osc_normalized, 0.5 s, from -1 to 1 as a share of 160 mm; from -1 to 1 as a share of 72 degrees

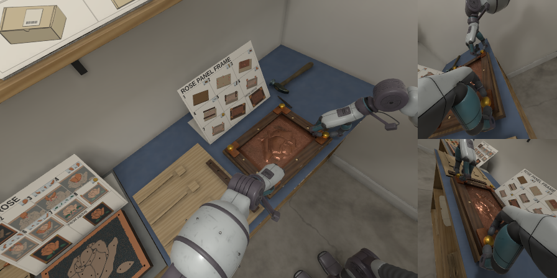R 528 -218 846, 4 4 -100, 63 77 5, 14, tips 24 34 133, 26 82 135, 9 54 92. L 488 107 846, 1 -4 -100, -29 96 -4, 14, tips 24 -34 133, 26 -83 135, 9 -54 91. Base. Camera 341 328 1607, 52 -16 -84, -52 -84 -16

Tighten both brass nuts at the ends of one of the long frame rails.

[0.000, 0.012, -0.002, -0.002, 0.004, 0.429, 0.77, 0.000, 0.000, 0.000, 0.000, 0.000, 0.000, 0.000, 0.000, 0.000, -0.002, 0.015, 0.000, -0.002, 0.002, 0.426, 0.77, 0.000, 0.000, 0.000, 0.000, 0.000, 0.000, 0.000, 0.000, 0.009, 0.000, 0.000, 0.000]
